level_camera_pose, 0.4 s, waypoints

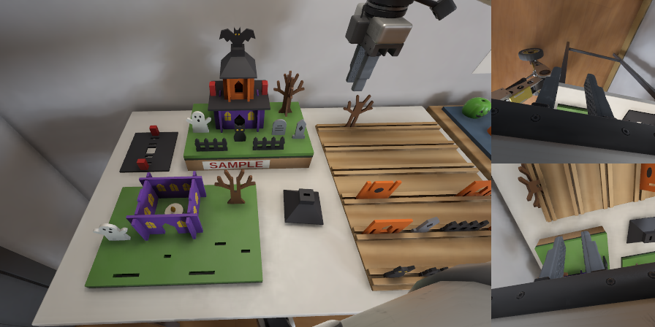R 226 244 427, 0 100 -1, 3 -1 -100, 24. L -468 271 84, 0 100 0, -4 0 100, 34. Base. Head -17 50. Camera 437, 0 77 64, 100 0 0
R556561357500600499503499400024 L383568271500600500496500600034 B500500500 E500500

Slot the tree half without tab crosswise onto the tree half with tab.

R577570372500600500503500400024
